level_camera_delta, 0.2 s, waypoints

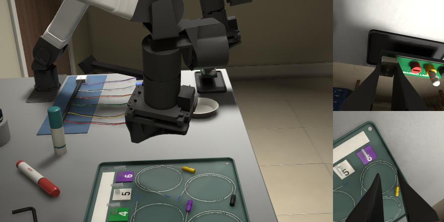R -66 359 705, -5 95 32, 30 -29 91, 26. L 83 390 1108, 18 98 3, 0 -4 100, 21. Camera 447, -2 42 91, 100 5 0

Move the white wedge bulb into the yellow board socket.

R500500500500500500500 L501501500500500500490
